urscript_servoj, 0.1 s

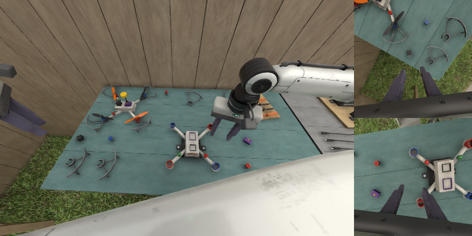R joints 79 65 -83 135 86 -91 -78, 321 -235 103, 0 1 -100, 54 84 1, 51. L joints 93 67 -87 93 92 -96 -41, 467 402 162, 0 0 -100, -92 -39 0, 42. Torso joints 356. Base. Camera 142 -17 516, 58 -14 -80, -23 -97 0
servoj([1.3869, 1.1258, -1.4415, 2.3486, 1.4960, -1.5910, -1.3564]) # right
rq_move(152) # right
servoj([1.6234, 1.1630, -1.5120, 1.6199, 1.6007, -1.6741, -0.7150]) # left
rq_move(172) # left
set_torso([0.356])
set_base([0.000, 0.000, 0.0000])

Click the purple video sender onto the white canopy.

servoj([1.3463, 1.3282, -1.4341, 2.3502, 1.4796, -1.5513, -1.4193]) # right
servoj([1.6234, 1.1626, -1.5123, 1.6208, 1.5995, -1.6744, -0.7138]) # left
set_base([0.000, 0.000, -0.0003])
